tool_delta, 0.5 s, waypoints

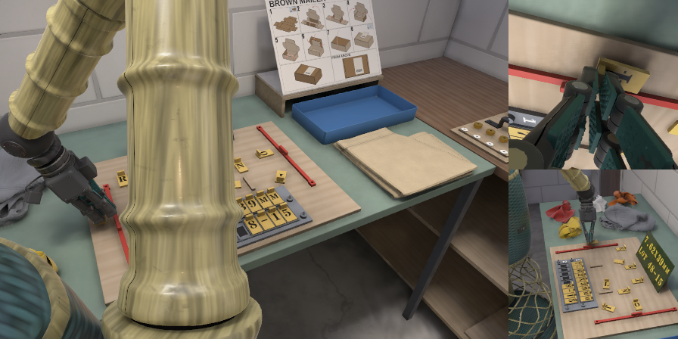R -319 571 583, 31 94 14, -39 0 92, 5. Base. Camera 632, 1 61 79, 100 -2 0

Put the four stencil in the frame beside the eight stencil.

R448481495477499435495 B500500500
